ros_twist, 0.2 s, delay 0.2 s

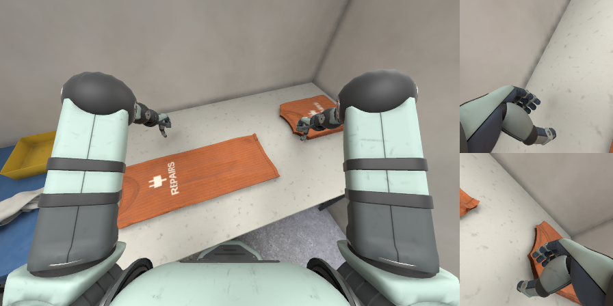R 611 -323 93, 0 0 -100, 100 -2 0, 48, tips 12 9 105, 18 70 105, 3 70 105, -11 70 102. L 628 291 97, -1 1 -100, -100 2 1, 48, tips 12 -9 104, 18 -69 105, 3 -69 105, -11 -70 102. Base. Head 0 54. Camera 129 1 609, 59 0 -81, 0 -100 0

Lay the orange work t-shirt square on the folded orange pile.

right_twist: {linear: {x: 0.000, y: 0.000, z: 0.000}, angular: {x: 0.00, y: 0.00, z: 0.00}}
right_gripper: {position: 0.048}
right_thumb: {thumb_x: 0.000, thumb_y: 0.000, thumb_z: 0.000}
right_index: {index_x: 0.000, index_y: 0.000, index_z: 0.000}
right_middle: {middle_x: 0.000, middle_y: 0.000, middle_z: 0.000}
right_ring: {ring_x: 0.000, ring_y: 0.000, ring_z: 0.000}
left_twist: {linear: {x: 0.000, y: 0.000, z: 0.000}, angular: {x: 0.00, y: 0.00, z: 0.00}}
left_gripper: {position: 0.048}
left_thumb: {thumb_x: 0.000, thumb_y: 0.000, thumb_z: 0.000}
left_index: {index_x: 0.000, index_y: 0.000, index_z: 0.000}
left_middle: {middle_x: 0.000, middle_y: 0.000, middle_z: 0.000}
left_ring: {ring_x: 0.000, ring_y: 0.000, ring_z: 0.000}
cmd_vel: {linear: {x: 0.031, y: 0.016}, angular: {z: -0.35}}
head: {pan: 0.00, tilt: 0.00}
